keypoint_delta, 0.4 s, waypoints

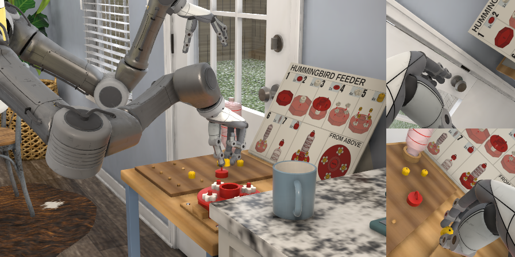R 74 418 1326, 0 100 1, 74 -1 67, 10, tips 16 36 134, 26 62 136, 6 63 135, -11 45 62. L 34 195 1781, 12 95 30, -97 18 -18, 104, tips 9 10 133, 25 -112 135, 6 -113 135, -11 -113 131. Base. Camera 508, 0 25 97, 100 1 0

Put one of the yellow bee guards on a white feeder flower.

R482499434504501504490501492t501513496i498492497m500495498r499502498 L500500500 B500500500
